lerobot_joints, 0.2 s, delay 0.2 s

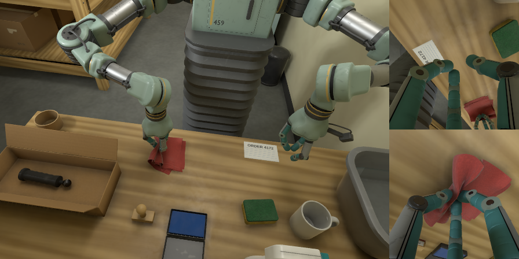R joints 69 42 -88 111 -140 101 125, 438 -193 51, 0 0 -100, -5 100 0, 8, tips 0 -11 148, 9 9 147, -8 9 147. L joints 83 45 -86 110 -130 110 34, 471 214 165, 0 0 -100, 100 9 0, 16, tips 0 29 147, 9 -5 147, -8 -5 146. Torso joints 465. Camera 890 -54 676, -66 -3 -75, -12 99 6
{"right_j1.pos": 69.0, "right_j2.pos": 42.4, "right_j3.pos": -88.2, "right_j4.pos": 111.2, "right_j5.pos": -140.4, "right_j6.pos": 101.3, "right_j7.pos": 125.2, "right_grip.pos": 5, "right_thumb_x.pos": 0.0, "right_thumb_y.pos": -11.1, "right_thumb_z.pos": 147.9, "right_index_x.pos": 8.7, "right_index_y.pos": 8.6, "right_index_z.pos": 147.0, "right_middle_x.pos": -8.0, "right_middle_y.pos": 8.9, "right_middle_z.pos": 147.2, "left_j1.pos": 83.5, "left_j2.pos": 44.8, "left_j3.pos": -86.0, "left_j4.pos": 109.6, "left_j5.pos": -130.5, "left_j6.pos": 110.4, "left_j7.pos": 33.9, "left_grip.pos": 11, "left_thumb_x.pos": 0.0, "left_thumb_y.pos": 28.7, "left_thumb_z.pos": 146.6, "left_index_x.pos": 8.7, "left_index_y.pos": -4.9, "left_index_z.pos": 146.8, "left_middle_x.pos": -8.4, "left_middle_y.pos": -4.8, "left_middle_z.pos": 146.4, "t1.pos": 465.4}

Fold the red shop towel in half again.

{"right_j1.pos": 66.1, "right_j2.pos": 46.1, "right_j3.pos": -88.2, "right_j4.pos": 109.0, "right_j5.pos": -140.6, "right_j6.pos": 97.2, "right_j7.pos": 121.9, "right_grip.pos": 0, "right_thumb_x.pos": 0.0, "right_thumb_y.pos": -4.4, "right_thumb_z.pos": 144.1, "right_index_x.pos": 8.9, "right_index_y.pos": 4.7, "right_index_z.pos": 147.0, "right_middle_x.pos": -8.6, "right_middle_y.pos": 5.1, "right_middle_z.pos": 146.8, "left_j1.pos": 83.5, "left_j2.pos": 44.8, "left_j3.pos": -86.1, "left_j4.pos": 109.6, "left_j5.pos": -130.5, "left_j6.pos": 110.4, "left_j7.pos": 33.9, "left_grip.pos": 11, "left_thumb_x.pos": 0.0, "left_thumb_y.pos": 28.5, "left_thumb_z.pos": 146.5, "left_index_x.pos": 9.8, "left_index_y.pos": -5.6, "left_index_z.pos": 146.3, "left_middle_x.pos": -8.0, "left_middle_y.pos": -5.0, "left_middle_z.pos": 147.0, "t1.pos": 465.4}
